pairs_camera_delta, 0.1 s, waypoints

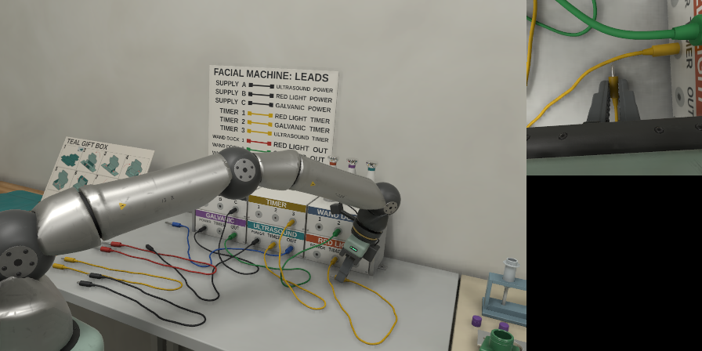R 193 244 1070, -34 86 39, 48 -20 86, 10. Base. Camera 509, 4 -97 -25

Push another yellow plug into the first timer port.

position x=+0 y=-6 z=-2 rotation rx=-0.7 ry=+0.4 rz=+0.3 grip=-10 | base forward=+0 left=+0 turn_left=+0.0
